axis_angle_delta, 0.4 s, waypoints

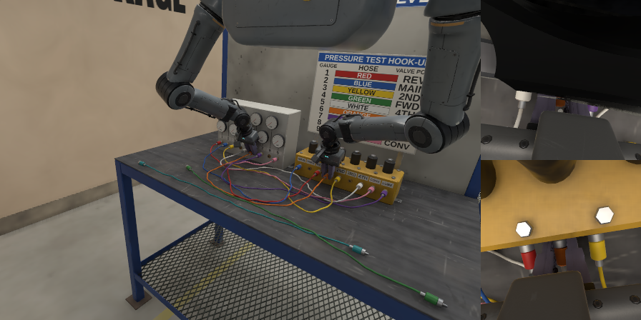R 413 53 57, 33 7 -94, 6 -100 -5, 16. L 391 422 59, 51 4 -86, 7 -100 0, 16. Base. Camera -564 -329 492, 70 61 -37, 67 -74 5

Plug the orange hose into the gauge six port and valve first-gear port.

right position: 0.9 0.0 0.1; rotation: 0.27 -0.94 -0.22 0.8; gripper: 0.0
left position: 0.9 0.1 0.1; rotation: -0.03 -1.00 0.04 0.9; gripper: 0.0
base: 0.0 0.0 0.0
